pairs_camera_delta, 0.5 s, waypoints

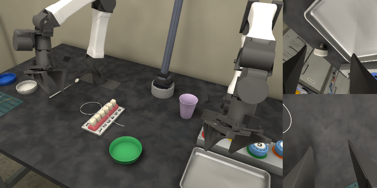R -314 -16 836, 4 99 13, -48 13 -87, 60. L 206 143 607, -21 97 14, 94 16 29, 75. Camera 590, 1 -81 -58

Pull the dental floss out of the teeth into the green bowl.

R: position x=+38 y=+9 z=+1 rotation rx=-1.3 ry=-42.0 rz=-12.8 grip=-10
